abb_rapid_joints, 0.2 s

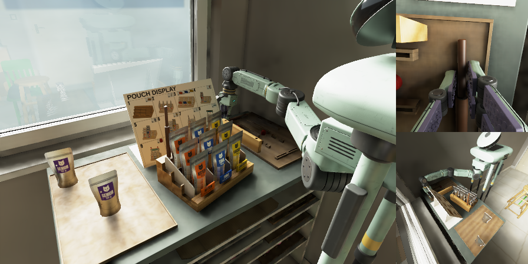R joints 40 98 -91 45 102 -95 92, 880 -181 28, -1 11 -99, 100 6 0, 14. Torso joints 602. Base. Camera -21 570 585, 74 -48 -48, -54 -84 0
MoveAbsJ [40.0,97.9,-91.1,44.5,102.5,-94.9,92.0], vmax, fine, tool0;
g_MoveTo 14.0;
Set_torso [601.8];
Set_base [0.0,0.0,0.0];

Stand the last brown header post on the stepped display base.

MoveAbsJ [40.0,97.6,-91.1,44.5,102.4,-94.7,91.9], vmax, fine, tool0;
